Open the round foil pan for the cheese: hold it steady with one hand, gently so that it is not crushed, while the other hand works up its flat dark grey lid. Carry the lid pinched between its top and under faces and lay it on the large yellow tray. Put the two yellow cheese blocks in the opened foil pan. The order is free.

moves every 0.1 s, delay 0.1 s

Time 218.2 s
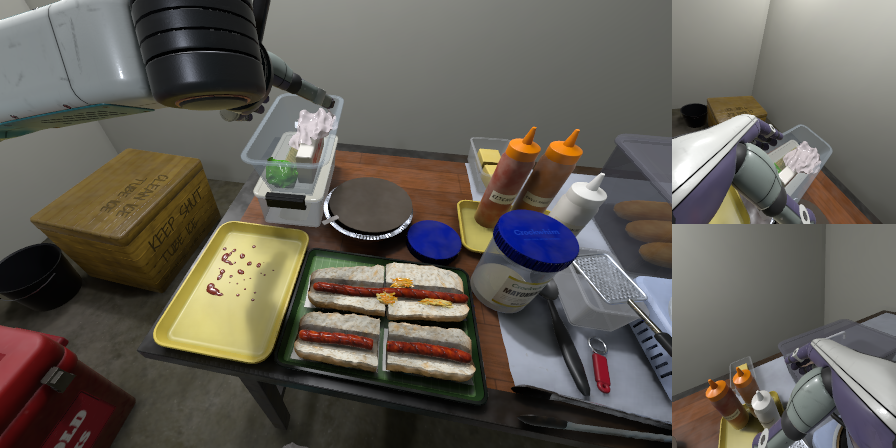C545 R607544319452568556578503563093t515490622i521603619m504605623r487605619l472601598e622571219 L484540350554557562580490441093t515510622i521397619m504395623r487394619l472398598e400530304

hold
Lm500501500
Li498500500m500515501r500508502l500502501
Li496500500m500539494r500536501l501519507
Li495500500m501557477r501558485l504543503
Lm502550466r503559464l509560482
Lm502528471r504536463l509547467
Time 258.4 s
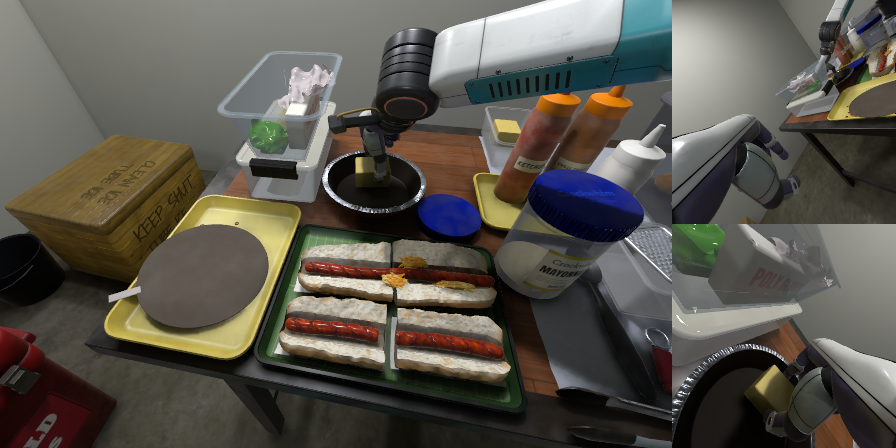C545 R516577364509599506482496598023t514514622i515572623m507532569r492528564l483531556e581504292 L380552327525593525435536433010t515473622i515432623m506464587r491469578l481468570e365538225

hold
hold
Rt502514498i502485498
Rt501505500i501495500r500500499
Rt500499500i500500499r500500501
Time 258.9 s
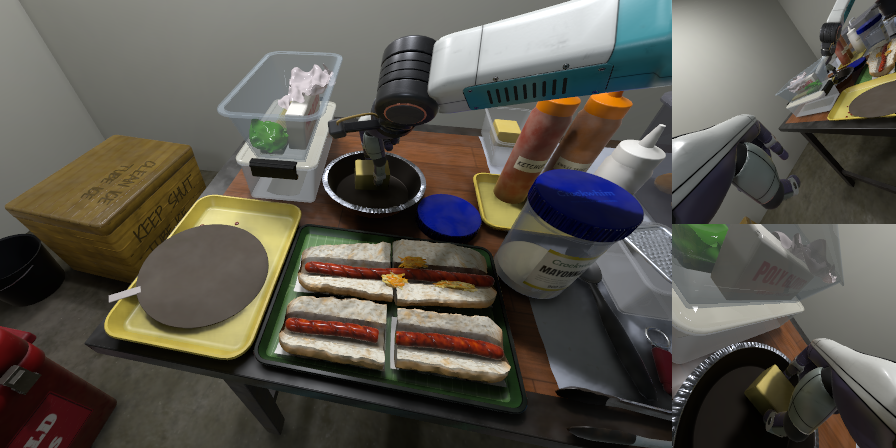C545 R516578364509599506482496598024t514514622i515573623m507532569r492528564l483531556e581505292 L380552327525593525435536433010t515473622i515432623m506464587r491469578l481468570e365538225

R500499500i499500500r499500500
Ri499500500r500500499
Rt500499500i500501500r500500499
Rt500497500i501502500
Rt501493500i501509500m500500504r500500503l500499504
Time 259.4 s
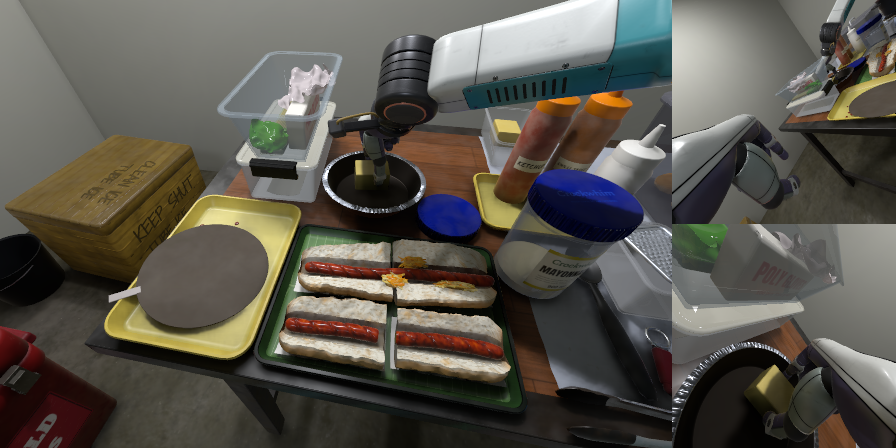C545 R516578364509599506482496598027t514512622i515576623m507532570r492528565l483531556e581505292 L380552327525593525435536433010t515473622i515432623m506464587r491469578l481468570e365538225

Ri500510500m499501510l500500504
Rt501498500m499502511r499502508l500500506
Rt500502500m499502510r499502507l500500506
R500499499i500501500m500501503r500501505l500501508
Rm500501503r500501503
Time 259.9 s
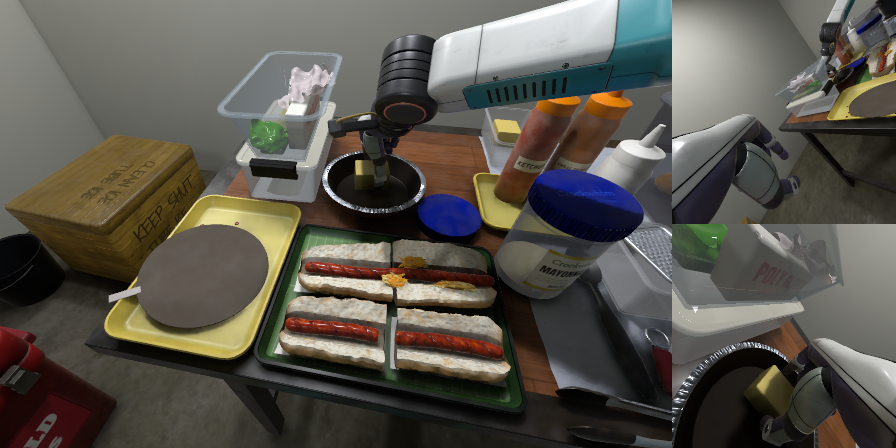C545 R516578364509599506482496598037t515507622i515586623m506534582r491530573l483531564e581505292 L380552327525593525435536433010t515473622i515432623m506464587r491469578l481468570e365538225

R500498500m500501503r500501503l500502505
R500495500r500501503l500501502
R500484500m500501503l500501502
R501472500m500501502l500500502
R504465500500501500500e503482492
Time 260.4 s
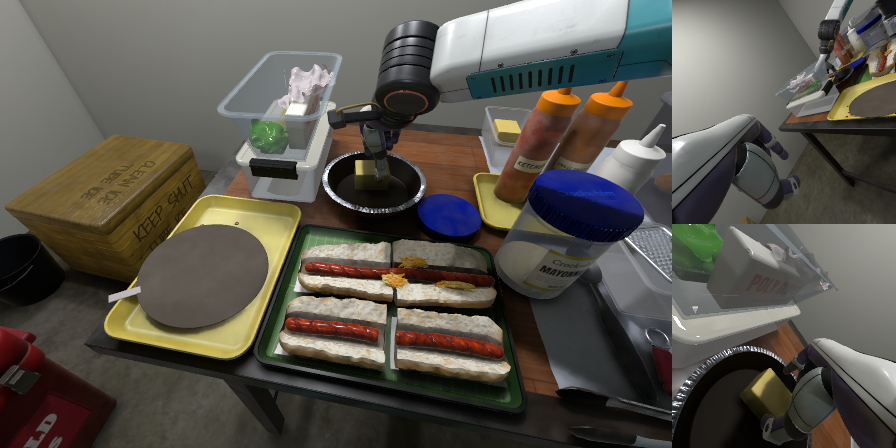C545 R516574364509599506482496598037t515508622i515586623m506535586r492531578l482532569e581504292 L380552327525593525435535433010t515473622i515432623m506464587r491469578l481468570e365538225

R509465502500503500500e503481491
R523472508500508500500e505486492
R537480514500513500500e509492492
R546488517500517500500e509497494
R548493517500518500500e509500495
